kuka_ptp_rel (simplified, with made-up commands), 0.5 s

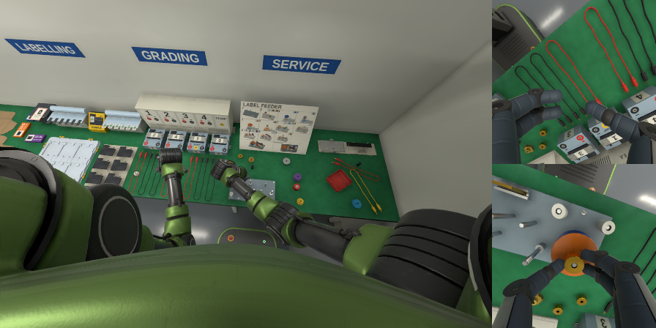R joints -50 17 60 -35 -96 -61, 411 78 83, 0 1 -100, -39 92 0, 22, tips 0 -21 145, 12 17 147, -12 18 147. L joints 19 -10 106 -22 -62 -145, 425 380 168, 0 0 -100, 65 76 0, 28, tips 0 23 129, 12 -22 131, -12 -22 130. Torso joints 827. Base. Camera 93 8 1010, 42 4 -91, 10 -100 0

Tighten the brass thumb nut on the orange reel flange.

R: PTP_REL {A1 7.21, A2 6.74, A3 -10.53, A4 31.13, A5 -11.13, A6 51.12}
R: GRIP(2.8)
R: SET_thumb({thumb_x 0.0, thumb_y 15.3, thumb_z -7.9})
R: SET_index({index_x 0.0, index_y -11.1, index_z -4.9})
R: SET_middle({middle_x 0.0, middle_y -12.7, middle_z -4.8})
L: PTP_REL {A1 0.00, A2 -0.10, A3 0.13, A4 0.00, A5 0.01, A6 0.00}
L: GRIP(27.8)
